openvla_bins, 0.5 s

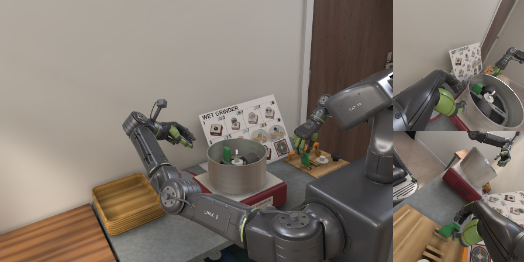R 459 89 1349, -2 90 44, -87 20 -45, 24, tips 15 28 125, 24 66 125, 6 66 125, -10 40 66, -22 39 60. L -22 39 1124, 79 58 21, -4 40 -92, 26, tips 15 -26 124, 24 -67 125, 6 -68 125, -10 -40 66, -21 -39 59. Base. Camera 748, -8 -91 -40

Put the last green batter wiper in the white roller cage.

128 134 130 128 128 128 57 128 130 128 128 126 128 128 126 128 128 128 128 128 128 128 128 128 128 128 128 128 70 128 128 128 128 128 128 128 128 128 128 128 128 128 128 128 128 128 128
